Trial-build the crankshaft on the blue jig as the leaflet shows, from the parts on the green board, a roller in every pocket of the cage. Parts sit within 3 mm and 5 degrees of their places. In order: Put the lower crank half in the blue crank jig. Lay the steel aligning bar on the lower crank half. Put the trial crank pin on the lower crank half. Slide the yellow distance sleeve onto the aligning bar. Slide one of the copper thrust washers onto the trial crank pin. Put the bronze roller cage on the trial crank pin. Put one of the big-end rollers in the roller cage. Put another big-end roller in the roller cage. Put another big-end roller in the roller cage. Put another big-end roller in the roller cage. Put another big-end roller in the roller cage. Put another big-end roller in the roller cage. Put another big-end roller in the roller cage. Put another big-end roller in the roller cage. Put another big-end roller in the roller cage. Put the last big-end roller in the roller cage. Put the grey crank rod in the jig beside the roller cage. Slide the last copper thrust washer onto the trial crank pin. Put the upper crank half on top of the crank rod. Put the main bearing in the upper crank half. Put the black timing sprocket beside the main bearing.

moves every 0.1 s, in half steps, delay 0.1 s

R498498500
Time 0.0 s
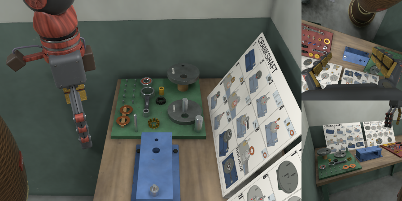C540 R460607366500600499469501595132e374481385

R502500512
R510502528500502500500
R523506554500506500500
R535510576500508500500
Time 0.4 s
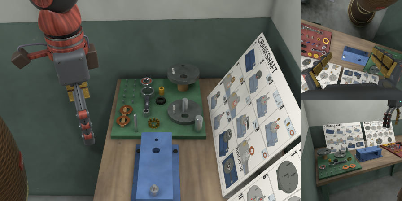C540 R462608369500600499470501595132e375481385

R543514595500510500500
R549518607500510500500
R551520613502512498500
R551524615502512498500
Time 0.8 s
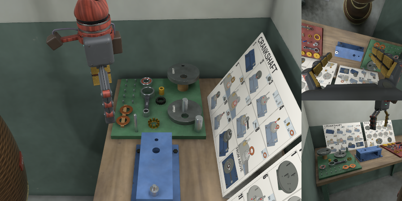C540 R472612389499600498477502597132e383484389

R551524615502512498500
R551526615502510498500
R553528613504510498500
R553530613504510500500
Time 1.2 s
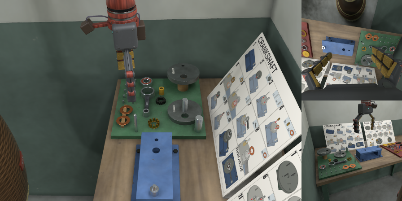C540 R483617413500600498485502599132e396488397

R553532613504512500500
R551532611502512498500
R551534611502512498500
R551534609502510498500
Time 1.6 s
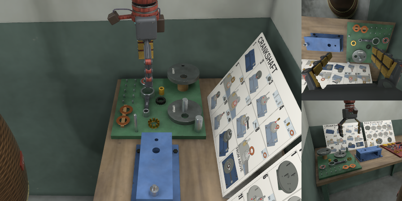C540 R494625436499600498494502600132e409496408

R549534601504510498500
R543532589504508498500
R533524568504508498500
R521516548
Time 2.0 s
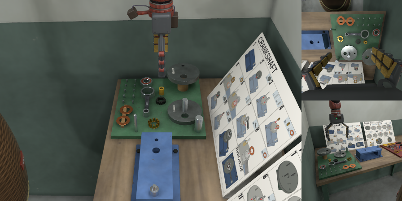C540 R504632457499600499500501600132e420507419

R512506524
R504500508502500498500
hold
hold
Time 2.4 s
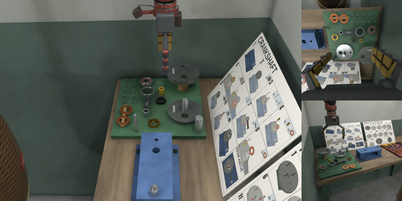C540 R506634462500600500502500600132e423511423

hold
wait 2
R498494494
hold
hold
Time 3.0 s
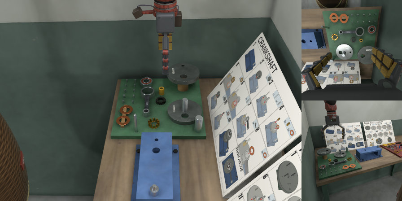C540 R506634462500600500502500600132e423511423

hold
R498496498
hold
R502500504500490500500
R508506510500476500500
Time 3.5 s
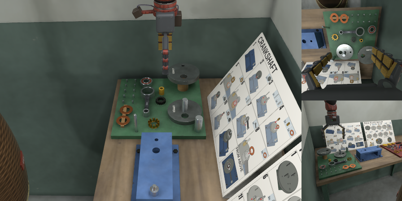C540 R506634461500600500502500600132e423511423

R516514520500460500500
R522520526500448500500
R526526532502438500500
R528530536502432500500
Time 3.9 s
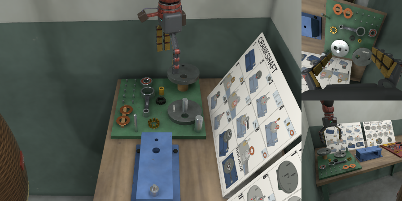C540 R510637467500600499471500596132e427515426

R528534538502430498500
R528536538502430498500
R528540536502428498500
R528540536502430498500
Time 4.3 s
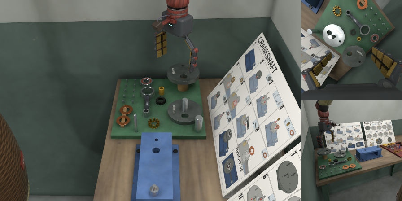C540 R515644474499600500433500574132e433525431

R526538532502436498500
R522534528502446498500
R516526520502460498500
R510516514500472498500
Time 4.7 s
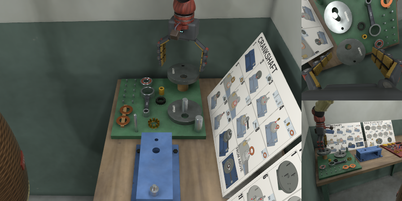C540 R522654482499600500405499533132e438535436

R504504506500486498500
R500498500
R498496496502500500500
hold
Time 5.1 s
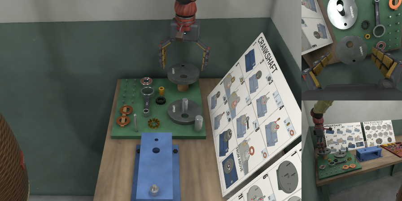C540 R523655483500600500403500524132e439539438

hold
R498516498
R500532498498502498500
R498538496
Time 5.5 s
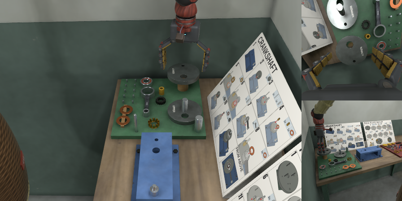C540 R523656483500600500403500524132e440539438

R500526498
R498516496
R498510496
hold
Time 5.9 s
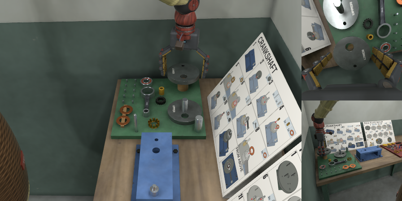C540 R523664483500600499403501524132e441543439

hold
R498494498500500500472
hold
hold
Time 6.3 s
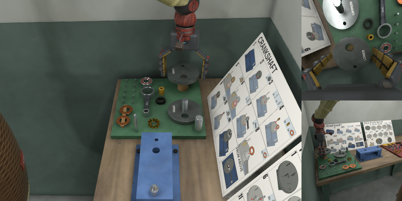C540 R523664483500600499403501524132e441544439

hold
hold
hold
hold
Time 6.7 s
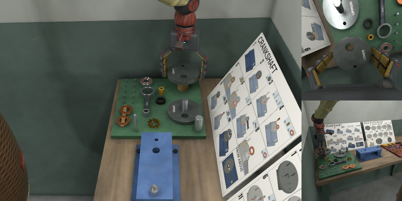C540 R523664483500600499403501524121e441544439

hold
hold
hold
hold
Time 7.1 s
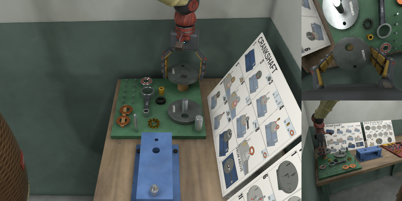C540 R523664483500600499403500524115e441544439

hold
R498476496
R498454496
R500428498
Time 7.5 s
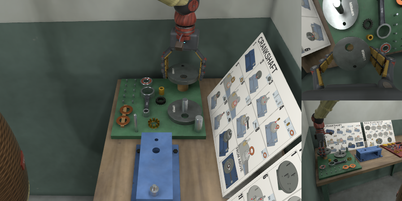C540 R523663483500600499403500524115e441543439

R500410498
R498396498
R496402492
R490430466
